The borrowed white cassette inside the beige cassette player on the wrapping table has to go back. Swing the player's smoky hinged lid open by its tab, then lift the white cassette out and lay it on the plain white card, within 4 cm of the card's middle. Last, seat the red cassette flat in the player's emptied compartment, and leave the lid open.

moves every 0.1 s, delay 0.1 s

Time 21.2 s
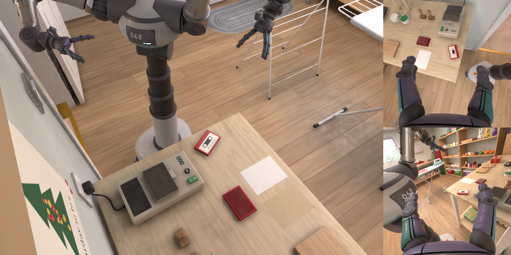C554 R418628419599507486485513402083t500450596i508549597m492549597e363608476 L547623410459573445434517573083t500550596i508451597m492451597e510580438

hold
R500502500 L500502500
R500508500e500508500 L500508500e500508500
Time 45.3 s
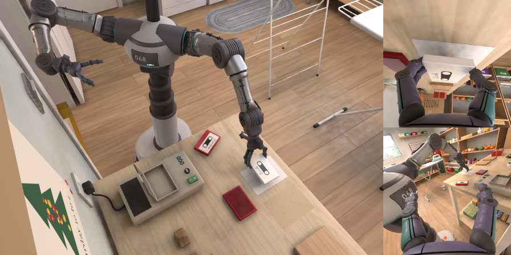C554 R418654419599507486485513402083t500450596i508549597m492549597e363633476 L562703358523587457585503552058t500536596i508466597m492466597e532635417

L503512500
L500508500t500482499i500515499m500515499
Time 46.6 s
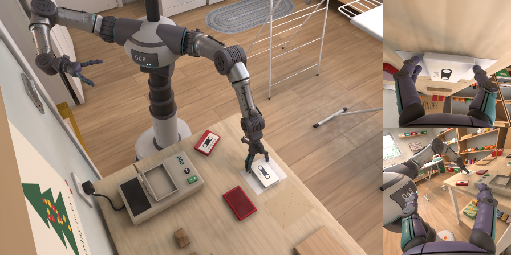C554 R418654419599507486485513402083t500450596i508549597m492549597e363633476 L563708358524587457585503552079t500545596i508455597m492456597e533638416

hold
Li500501500
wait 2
L499487502500502500500t500501500i500499500m500499500
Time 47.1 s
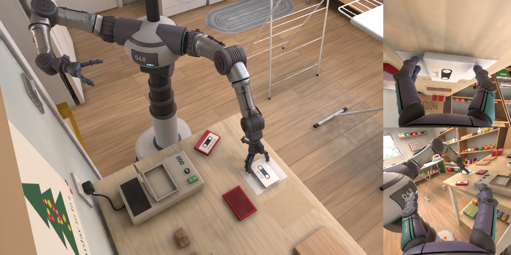C554 R418654419599507486485513402083t500450596i508549597m492549597e363633476 L563708358524587457585503552078t500545596i508456597m492456597e533638416

L496474505501504500500
L487473513502510500500
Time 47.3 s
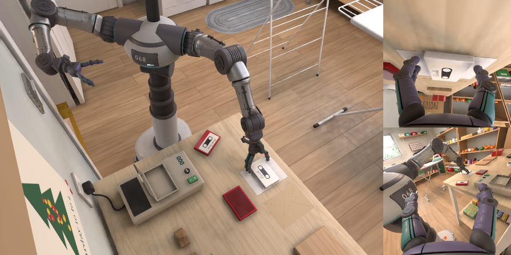C554 R418654418599507486485514402083t500450596i508549597m492549597e363633476 L562705358523587457586502550079t500546596i508455597m492455597e533633418

L478478521502518500500
L471482527503524500500
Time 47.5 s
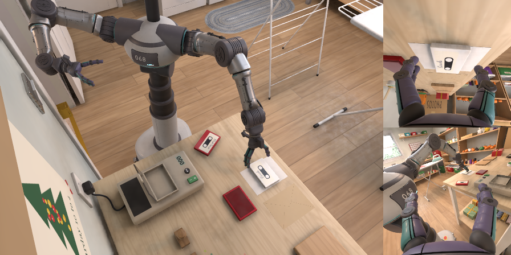C554 R418654419599507486485513402083t500450596i508549597m492549597e363633476 L559699361519588456591502542080t500546596i508455597m492455597e534626423

L467485531504528499500
L465490532504529499500e505478527
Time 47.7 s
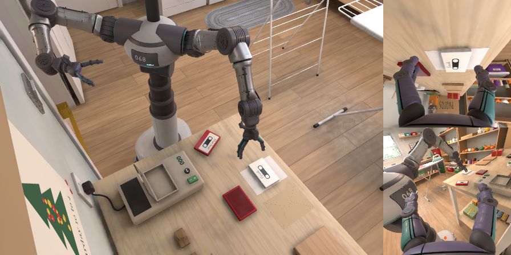C554 R418654419599507486485513402083t500450596i508549597m492549597e363633476 L552695367510589455597501523080t500546596i508455597m492455597e535621430

L466494530503528500500e505484523
L469499528503526500500e507490519
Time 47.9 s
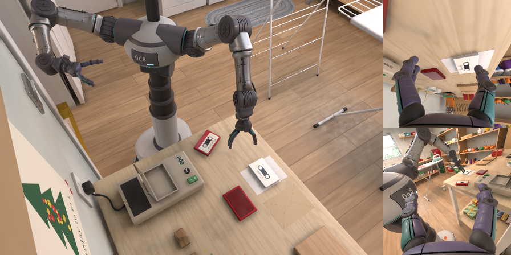C554 R418654419599507486485513402083t500450596i508549597m492549597e363633476 L544694374501590456600499502080t500546596i508455597m492455597e536617435

L471504527503524500500e508495515
L471507527504524500500
